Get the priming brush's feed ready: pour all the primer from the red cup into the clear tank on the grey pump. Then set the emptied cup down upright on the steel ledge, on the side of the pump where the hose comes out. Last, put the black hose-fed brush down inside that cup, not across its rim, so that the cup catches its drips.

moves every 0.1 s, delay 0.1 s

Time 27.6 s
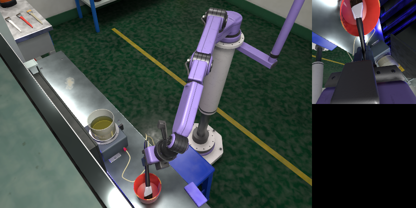C550 R493701349458588521413467464014e537630399

hold
hold
hold
hold
hold
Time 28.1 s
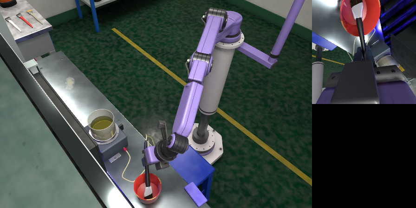C550 R493701349458588521413467464014e537630399

hold
hold
hold
R500500500500500500527
R501499499
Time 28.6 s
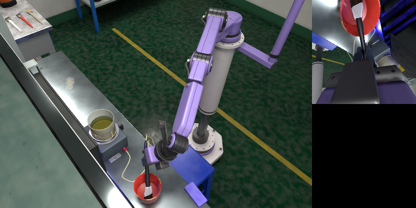C550 R493701349458588521413467464014e537630399

R503495498
R505490497
R509481496
R513473495499500499500
R514471497496501496500
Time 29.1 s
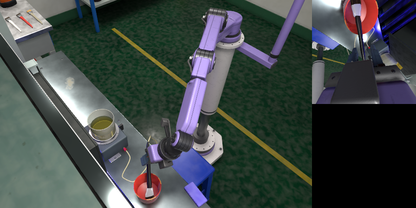C550 R497694348459589521412467464041e539627398

R514472500493502492500
R512477504490503489500
R510483506488503488500
R509485508487504488500
R509485507486504489500
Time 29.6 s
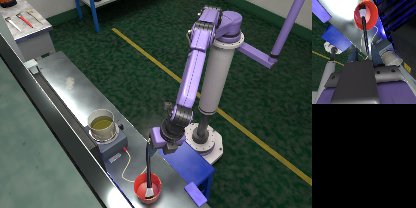C550 R503682349475597506406478473041e536609406

R508485507486505489500
R508484507487505489500
R507484507486505490500
R507485506486506491500e494482529
R506486506488506492500
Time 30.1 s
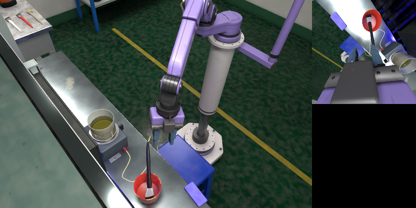C550 R508673353494598480401492487041e532593422

R505488505489505493500
R504492503492503495500
R502495502496502497500
R501497501498501499500
hold
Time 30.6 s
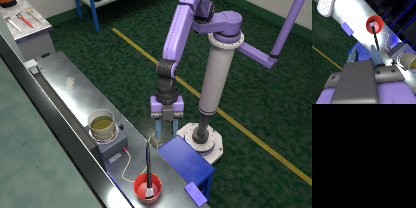C550 R510668355502594466400500495041e530587432

hold
hold
hold
hold
hold
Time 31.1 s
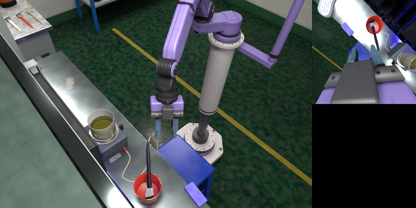C550 R510668355501594466400500495041e530586432

hold
hold
hold
hold
hold
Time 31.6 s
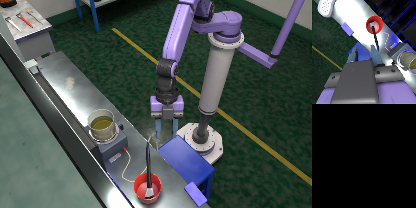C550 R510668355501594466400500495041e530586432

hold
hold
hold
hold
hold
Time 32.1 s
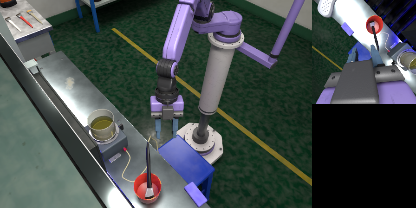C550 R510668355501594466400500495041e530586432

done
